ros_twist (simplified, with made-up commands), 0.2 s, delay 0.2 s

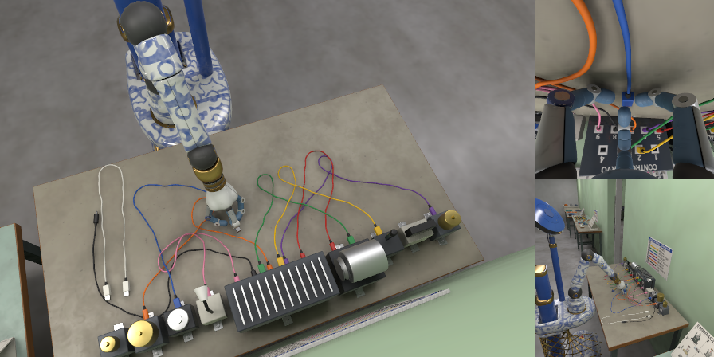R 534 68 10, 54 11 -84, 23 94 27, 20, tips 0 -23 133, 15 16 134, -8 4 125. Base. Camera 862 32 1086, -37 15 -92, 34 94 2

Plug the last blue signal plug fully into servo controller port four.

twist: {linear: {x: -0.020, y: -0.004, z: 0.057}, angular: {x: 0.00, y: 0.00, z: 0.00}}
gripper: {position: 0.030}
thumb: {thumb_x: 0.000, thumb_y: 0.000, thumb_z: 0.000}
index: {index_x: 0.000, index_y: 0.000, index_z: 0.000}
middle: {middle_x: -0.002, middle_y: 0.003, middle_z: 0.008}
cmd_vel: {linear: {x: 0.000, y: 0.000}, angular: {z: 0.00}}
